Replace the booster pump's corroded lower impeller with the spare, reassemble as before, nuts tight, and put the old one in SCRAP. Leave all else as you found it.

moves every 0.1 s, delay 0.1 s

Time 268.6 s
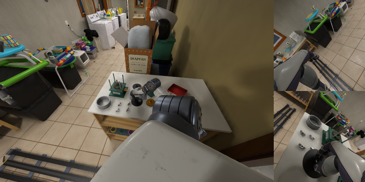C546 R500644363500600500411500545015t515531624i524563625m506561625r490543556l478542551e570620297 L376562307500600500585500447096t515512623i521394624m504394625r487393622l472396602e385545217 E442546

R513531487
R505527495
R500520500
R499514501
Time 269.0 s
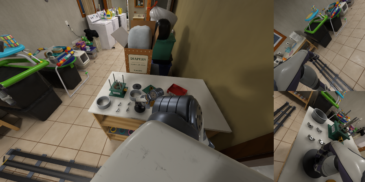C546 R505656358500600500412500547015t515531624i524563625m506561625r490543556l478542551e571621283 L376562307500600500585500447096t515512623i521394624m504394625r487393622l472396602e384545218 E442546

R500508500
hold
Rt502516495m500494498
Rt502518494i498489497m500493497
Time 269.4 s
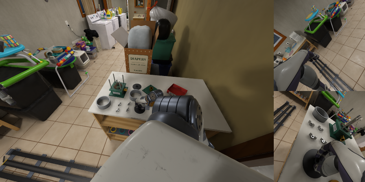C546 R504659358500600500412500547015t515532624i524563625m506561625r490543556l478542551e571622282 L376562307500600500585500447096t515512623i521394624m504394625r487393622l472396602e385545218 E442546

Rt502514496i498492498m500494498
Rt500505499i499497499m500498499
R500502500t500499500i500501500m500501500
Rt500496500i500503500m500503500
Rt500495500i500505500m500505500
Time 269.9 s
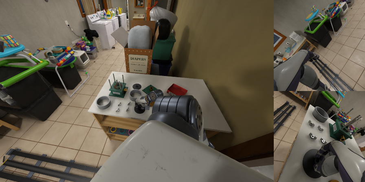C546 R504659358500600500412500547017t515531624i524564626m507562625r490543556l478542551e571622282 L376562307500600500585500447096t515512623i521394624m504394625r487393622l472396602e385545218 E442546

Rt500482500i500517500m500517500r500498504l500499504
R500500500t500467499i501532498m500526500r500499503l500499503
R500490501t500455496i500542496m500530500r500498506l501498506
R498477502t500462494i499523498m500521500r500500504l500499503
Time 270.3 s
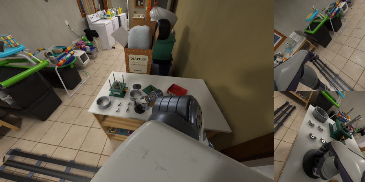C546 R504659358500600500412500547052t516514625i524583626m507580626r490542559l478541554e571622282 L376562307500600500585500447096t515512623i521394624m504394625r487393622l472396602e385545218 E442546

R492465509500499500500t500491499i499504500r500500504l500500503
R484460516500498500500t500507503i500493502r500500502l500500502e494499538
R477459522500497500500t499510503r500500502e489498549
R473458526500496500500r500500502l501500501e486495556
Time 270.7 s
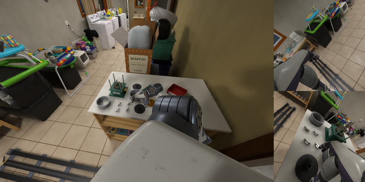C546 R501646362500600500411500546096t516487623i524603625m507600626r490541564l478540558e571621291 L376562307500600500585500447096t515512623i521394624m504394625r487393622l472396602e384545218 E442546

R472458528500496500500t500503501l501500501e483490559
R473458528500496500500r500499501e481486557
R473459526500496500500t500501500
R472459527500496500500
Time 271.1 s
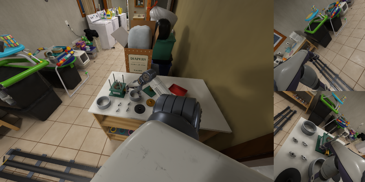C546 R490628373500600500409500540093t515493624i524601625m507600626r490541566l479539559e564617315 L376562307500600500585500447096t515512623i521394624m504394625r487393622l472396602e385545217 E442546

R470463529500496500500
R468469532500495500500
R464479536500495501500
R462489538500495501500
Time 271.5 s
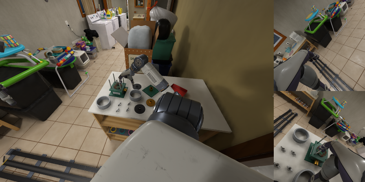C546 R477613386500600500406501534092t515494624i524601625m507601626r490540566l479539559e555606337 L376562307500600500585500447096t515512623i521394624m504394625r487393622l472396602e385545217 E442546

R460496539501494501500e461481529
R461499539501494501500e457485524
R464501535501495501500e457487519
R470502527501496500500
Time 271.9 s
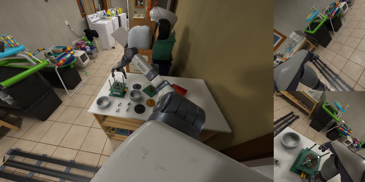C546 R461609402500600499404500526092t515493624i524601625m507601626r490540566l479539559e539597351 L376562307500600500585500447096t515512623i521394624m504394625r487393622l472396602e384545217 E442546

R482502514
R493501504
hold
hold
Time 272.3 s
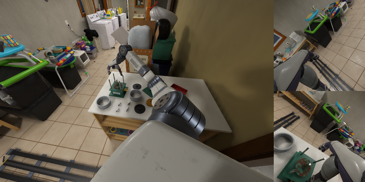C546 R453610410501600500403501523092t515493624i524601625m507601626r490540566l479539559e529593354 L376562307500600500585500447096t515512623i521394624m504394625r487393622l472396602e385545217 E442546

R500514500
R499528500
R500537500
R500539500
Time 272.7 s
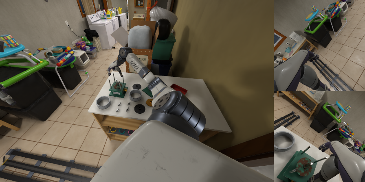C546 R453615410500600500403500523092t515493624i524601625m507601626r490540566l479539559e530596353 L376562307500600500585500447096t515512623i521394624m504394625r487393622l472396602e385545217 E442546

R500540500
R500539500500499501500
R500534500
R500528500500500500500
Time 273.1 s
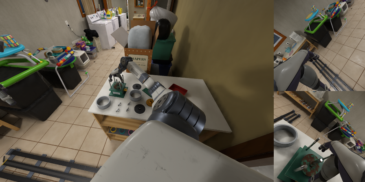C546 R453632410500600500403500522092t515493624i524601625m507601626r490540566l479539559e530602349 L376562307500600500585500447096t515512623i521394624m504394625r487393622l472396602e384545217 E442546

R500521500
R500514500
R500508499
hold
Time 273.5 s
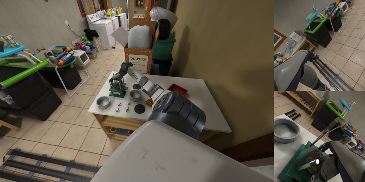C546 R453641410500600500403500522092t515493624i524601625m507601626r490540566l479539559e530604347 L376562307500600500585500447096t515512623i521394624m504394625r487393622l472396602e385545217 E442546

hold
Rt500506500i500495500m500496500
hold
Rt500505500i500495500m500495500
Rt500505500i500495500m500495500
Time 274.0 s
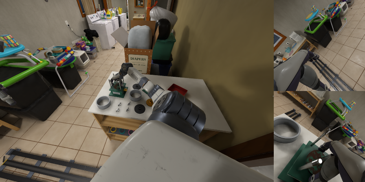C546 R453642410500600500403500522084t515498624i524596625m507598625r490540566l479539559e530605347 L376562307500600500585500447096t515512623i521394624m504394625r487393622l472396602e385545217 E442546

Rt500506500i500495500m500495500
Rt500501500i500495500m500495500
Ri500499500m500495500
Rm500495500
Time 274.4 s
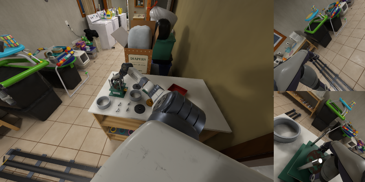C546 R453642410500600500403500522076t515501624i524591625m506592625r490540566l479539559e530605347 L376562307500600500585500447096t515512623i521394624m504394625r487393622l472396602e384545217 E442546

Rt500510501i500496501m500497500
Rt501529499i499487500m500489499r500500498l500500498
Rt503545494i499479499m499481497r500500497
Rt503548491i498477498m499478496r500500497l501500497
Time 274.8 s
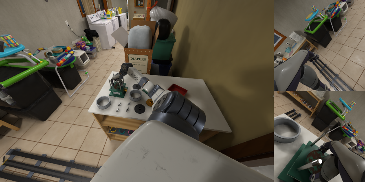C546 R453642410500600500403500522073t515502625i524590626m506590625r490540565l479539559e530605347 L376562307500600500585500447096t515512623i521394624m504394625r487393622l472396602e385545217 E442546

Ri498476498r500500497
Rr500500497l501501498
Rr500500497l500500498
Rr500500497l500500498
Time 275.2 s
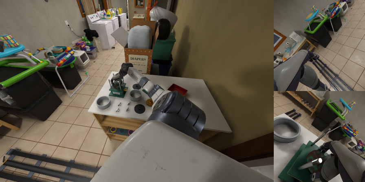C546 R453642410500600500403500522071t514504625i524590626m506590625r490540561l479540555e530605347 L376562307500600500585500447096t515512623i521394624m504394625r487393622l472396602e384545217 E442546

hold
R499499500t505546491m500478496r500501497l500501498
R500493500
R500486500
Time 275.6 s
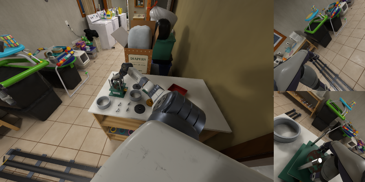C546 R453642410500600500403500522071t514504625i524590626m506590625r490541558l479540553e530605347 L376562307500600500585500447096t515512623i521394624m504394625r487393622l472396602e384545217 E442546

R499479500r499501499l500501499
R500474500
R500469499
R500470499t502547490r500502499
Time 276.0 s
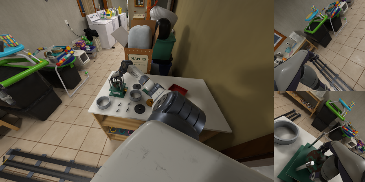C546 R453636409500600500403500522071t516504625i524590626m506589626r490541557l478542551e531603347 L376562307500600500585500447096t515512623i521394624m504394625r487393622l472396602e385545217 E442546

R500474499
R500480499
R500481500
R500483499
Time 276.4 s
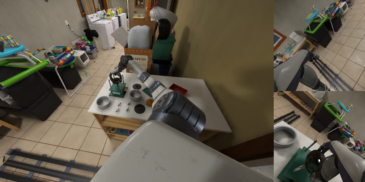C546 R453626410500600500403499522071t516504625i524590626m505589626r490543556l478542551e531600350 L376562307500600500585500447096t515512623i521394624m504394625r487393622l472396602e385545217 E442546

R500480499
R501475499
R501471499
R502472499
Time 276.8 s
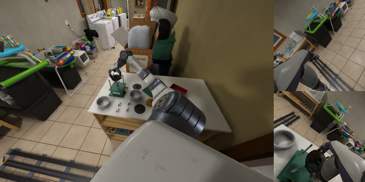C546 R453617410500600500403499522071t516504625i524590626m505589625r490543556l478542551e530597352 L376562307500600500585500447096t515512623i521394624m504394625r487393622l472396602e385545217 E442546

R508478500500501500500
R518487500500502500500
R533494500500504500500
R545498500500506500500
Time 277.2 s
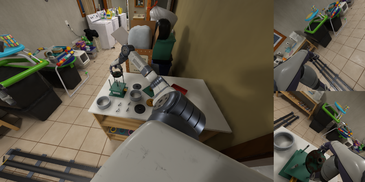C546 R458609410499600500403499524071t516504625i524590626m505589625r490543556l478542551e533594354 L376562307500600500585500447096t515512623i521394624m504394625r487393622l472396602e385545217 E442546

R552500500500507500500t501546491i497475498m501478496e539505487
R554501499499507500500e536508483
R554504499499507500500
R553508500500507499500
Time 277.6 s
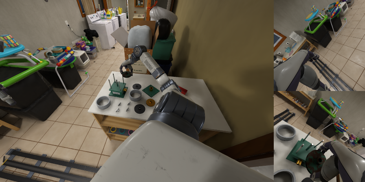C546 R480609410499600500406499534071t515504625i524590626m506589626r490543556l478542551e548596348 L376562307500600500585500447096t515512623i521394624m504394625r487393622l472396602e384545217 E442546

R553512500500507499500
R553513500500507500500
R553514500499507500500
R553515500499507499500
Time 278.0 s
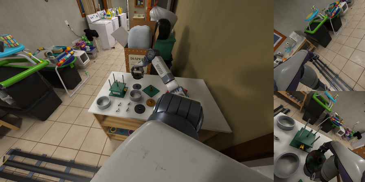C546 R503615410499600500410499544071t514504625i524590626m506589626r490543556l478542551e560601339 L376562307500600500585500447096t515512623i521394624m504394625r487393622l472396602e385545217 E442546

R552515500500507499500
R552515500500507499500
R552514500500507500500
R553514500500507500500
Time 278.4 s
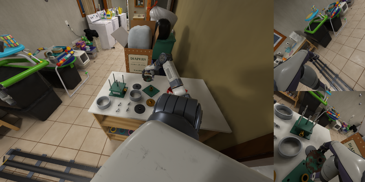C546 R525621410499600500415499553071t514504625i524590626m506589626r490543556l478542551e566606329 L376562307500600500585500447096t515512623i521394624m504394625r487393622l472396602e385545217 E442546

R552514500500507499500
R552514500500507499500
R552514500500507500500
R551514500500507500500
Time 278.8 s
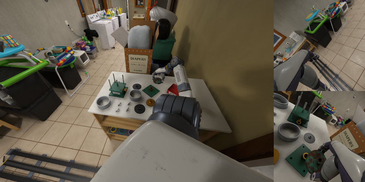C546 R548628409499600500421499562071t514504625i524590626m506589626r490543556l478542551e571608322 L376562307500600500585500447096t515512623i521394624m504394625r487393622l472396602e384545217 E442546

R552514500500507499500
R552514500500507499500
R552514500500507499500
R552514500500507500500
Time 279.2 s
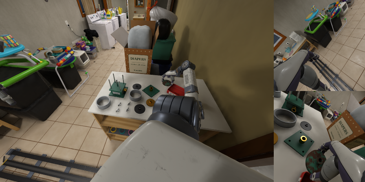C546 R570634409499600500428499570071t514504625i524590626m506589626r490543556l478542551e575607319 L376562307500600500585500447096t515512623i521394624m504394625r487393622l472396602e384545217 E442546

R552514500500507500500
R550513500500507499500
R544511500500506499500
R534509500500505499500t504546491
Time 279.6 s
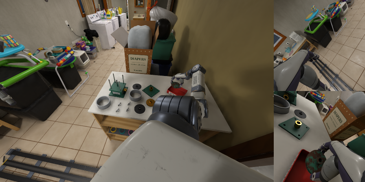C546 R592641409499600500436500577071t514504625i524590626m506589626r490543556l478542551e578603319 L376562307500600500585500447096t515512623i521394624m504394625r487393622l472396602e384545217 E442546

R518504500
hold
R500498501
hold
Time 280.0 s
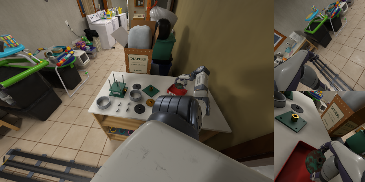C546 R599643409499600500438500579071t515504625i524590626m506589626r490543556l478542551e580599321 L376562307500600500585500447096t515512623i521394624m504394625r487393622l472396602e384545217 E442546

hold
R495506492
R491515485
R492522485
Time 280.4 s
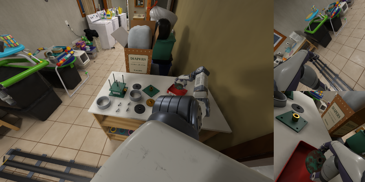C546 R598645407500600500438500579071t515504625i524590626m506589626r490543556l478542551e580600320 L376562307500600500585500447096t515512623i521394624m504394625r487393622l472396602e384545217 E442546

R495524493
R498523497
R500521499
R500516500
